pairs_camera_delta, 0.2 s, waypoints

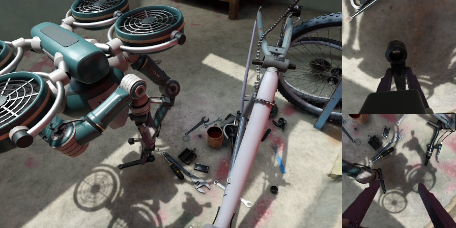R -77 74 779, 13 66 74, -4 75 -67, 80. L -151 246 1156, -25 71 65, 22 70 -68, 27. Camera 1095, -12 -67 -73

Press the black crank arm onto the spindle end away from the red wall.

R: position x=-1 y=-2 z=-3 | L: position x=-1 y=-3 z=-4 rotation rx=+0.1 ry=+0.6 rz=+0.5 grip=-26
